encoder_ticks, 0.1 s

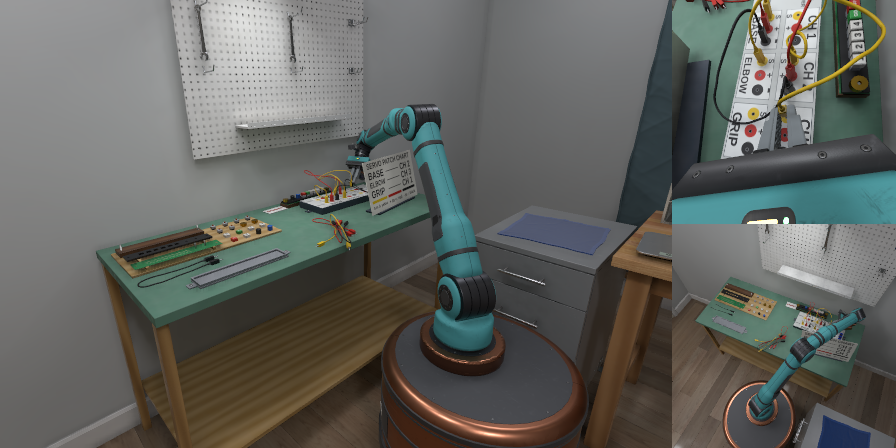R joints 28 31 77 -150 -102 -135, 803 -276 824, -18 64 -75, 97 26 0, 10. Base. Camera -418 1000 1252, 68 -65 -34, -70 -72 -2
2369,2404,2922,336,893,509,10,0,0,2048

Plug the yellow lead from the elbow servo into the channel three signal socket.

2369,2404,2928,332,903,505,0,0,0,2048
